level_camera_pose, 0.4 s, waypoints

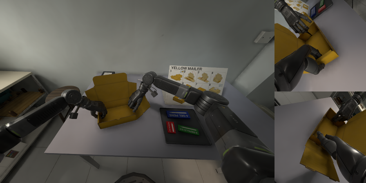R 31 501 410, 23 97 7, -93 24 -27, 0, tips 65 95 79, 24 80 105, 5 84 111, -13 78 106, -32 69 91. L -225 529 336, -7 100 0, -96 -7 -29, 5, tips 17 -33 123, 22 -53 122, 6 -53 121, -10 -43 54, -22 -42 50. Base. Head -15 36. Camera 563, 2 67 75, 100 -3 0
R508625352523597507407524473000t500500500i500500500m500500500r500500500l500500500 L444632334493600500404493471005t500500500i500500500m500500500r500500500l500500500 B500500500 E500500

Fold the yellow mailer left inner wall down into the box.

R508627352525597507408526472000t500501500i501501501r499501501 L443638333486599496406485471000t500488497i500498501m499500501r500500502l501500501
